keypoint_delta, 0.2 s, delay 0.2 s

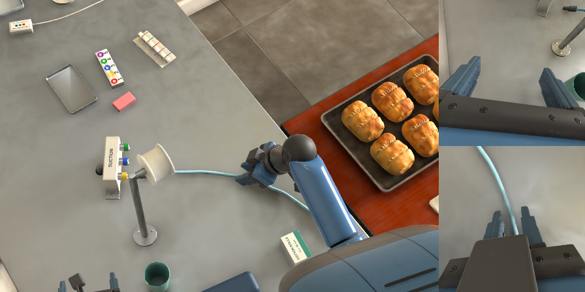R 68 1580 815, -50 85 19, 36 0 93, 30. L -273 1498 506, -21 65 73, 98 8 21, 94. Base. Camera 2426, 0 87 49, 100 0 0

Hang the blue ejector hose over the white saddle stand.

R499507500502501501502501501 L500500500 B500500500
